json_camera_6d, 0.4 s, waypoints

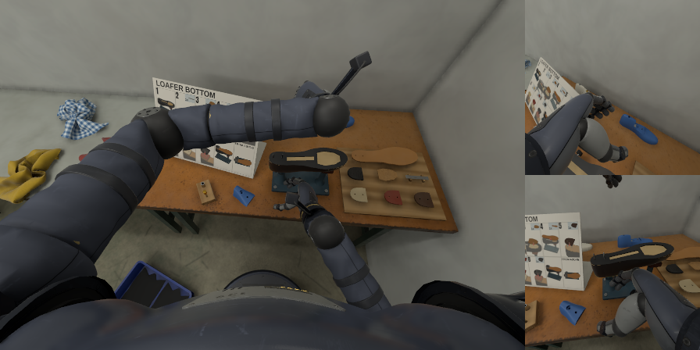R 64 62 659, -57 15 81, 46 -76 46, 70, tips 15 4 125, 24 89 126, 6 89 125, -10 40 66, -21 40 59. L 165 -201 576, 56 -9 82, 66 64 -38, 70, tips 15 -4 124, 21 -89 125, 4 -89 125, -12 -90 122, -27 -92 108. Base. Camera 745, 0 -51 -86
{"right": {"position": [0.064, 0.062, 0.659], "rotation": [-0.684, -0.631, -0.367, 0.458, -0.762, 0.458], "gripper": 0.070, "thumb": [0.015, 0.004, 0.125], "index": [0.024, 0.089, 0.126], "middle": [0.006, 0.089, 0.125], "ring": [-0.010, 0.040, 0.066], "little": [-0.021, 0.040, 0.059]}, "left": {"position": [0.165, -0.201, 0.576], "rotation": [0.497, -0.760, -0.420, 0.663, 0.644, -0.381], "gripper": 0.070, "thumb": [0.015, -0.004, 0.124], "index": [0.021, -0.089, 0.125], "middle": [0.004, -0.089, 0.125], "ring": [-0.012, -0.090, 0.122], "little": [-0.027, -0.092, 0.108]}, "base": [0.000, 0.000, 0.000]}

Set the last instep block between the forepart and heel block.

{"right": {"position": [-0.063, 0.049, 0.749], "rotation": [-0.743, -0.654, -0.142, 0.550, -0.717, 0.428], "gripper": 0.070, "thumb": [0.015, 0.004, 0.124], "index": [0.023, 0.089, 0.126], "middle": [0.006, 0.089, 0.125], "ring": [-0.010, 0.040, 0.066], "little": [-0.022, 0.040, 0.059]}, "left": {"position": [0.165, -0.201, 0.577], "rotation": [0.497, -0.760, -0.420, 0.663, 0.644, -0.382], "gripper": 0.071, "thumb": [0.015, -0.004, 0.124], "index": [0.021, -0.089, 0.125], "middle": [0.004, -0.089, 0.125], "ring": [-0.013, -0.090, 0.122], "little": [-0.027, -0.092, 0.108]}, "base": [0.000, 0.000, 0.000]}
